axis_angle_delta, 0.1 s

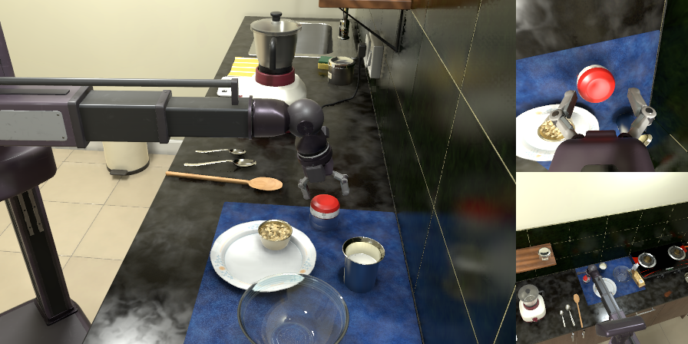R 563 624 927, 13 27 -95, 76 59 27, 70. Camera 1145 -29 1523, -66 53 -53, 63 78 0

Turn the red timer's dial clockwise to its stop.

position: -0.1 -0.1 -0.6; rotation: -0.37 -0.07 0.93 24.8
